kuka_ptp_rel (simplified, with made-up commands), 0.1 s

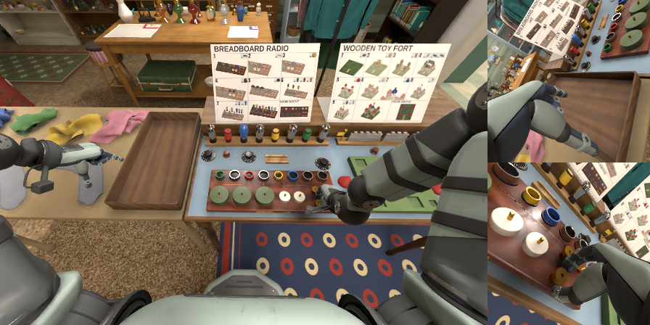R joints 133 18 4 140 17 44 3, 394 -253 812, 0 0 -100, 98 -19 0, 34, tips 12 16 104, 20 62 106, 6 62 105, -8 34 55. L joints 150 11 -58 116 -62 -18 -54, 402 387 975, 0 0 -100, -86 50 0, 61, tips 12 11 103, 13 -89 104, 5 -36 62, -9 -34 55. Torso joints 671. Base. Camera 126 2 1398, 59 1 -80, 2 -100 0

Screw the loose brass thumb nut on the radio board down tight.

R: PTP_REL {A1 1.24, A2 5.79, A3 -1.43, A4 -0.72, A5 -4.15, A6 -2.83, A7 -13.22}
L: PTP_REL {A1 0.01, A2 0.01, A3 0.00, A4 -0.06, A5 -0.01, A6 -0.05, A7 0.06}
L: GRIP(61.3)
